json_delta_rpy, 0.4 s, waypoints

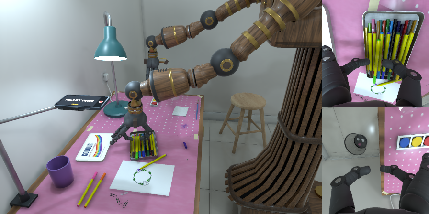R 699 -237 87, 0 0 -100, 0 100 0, 20, tips 0 -20 129, 23 102 129, 0 18 130, -23 102 129. L 659 329 33, 7 2 -100, -96 -25 -7, 25, tips 0 24 129, 23 -100 132, 0 -19 130, -23 -100 132. Camera 386 1080 625, 18 -86 -48, -98 -19 -4

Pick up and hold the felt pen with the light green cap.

{"right": {"position": {"x": -0.3, "y": 0.0, "z": 0.2}, "thumb": {"thumb_x": 0.0, "thumb_y": 0.3, "thumb_z": -0.1}, "index": {"index_x": 0.0, "index_y": -0.2, "index_z": -0.5}, "middle": {"middle_x": 0.0, "middle_y": 0.3, "middle_z": 0.1}, "ring": {"ring_x": 0.0, "ring_y": -0.2, "ring_z": -0.5}}, "left": {"position": {"x": -0.3, "y": 0.4, "z": -18.9}, "rotation": {"roll": 0.0, "pitch": -0.2, "yaw": 0.0}, "grip": 0.14, "thumb": {"thumb_x": 0.0, "thumb_y": -3.4, "thumb_z": -1.5}, "index": {"index_x": 0.0, "index_y": -1.0, "index_z": -1.5}, "middle": {"middle_x": 0.0, "middle_y": 5.3, "middle_z": -1.6}, "ring": {"ring_x": 0.0, "ring_y": -0.5, "ring_z": -1.0}}}
